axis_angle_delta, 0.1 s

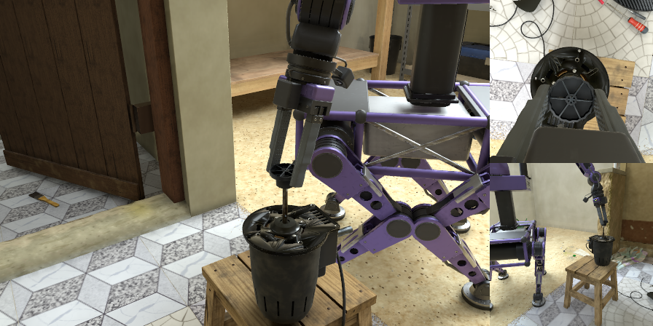R 263 606 559, 19 20 -96, 73 -68 0, 47. Camera 179 1185 853, 22 -88 -43, -97 -23 -3

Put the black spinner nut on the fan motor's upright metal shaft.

position: 0.0 0.0 0.0; rotation: 0.97 -0.25 0.03 0.2; gripper: 3.7
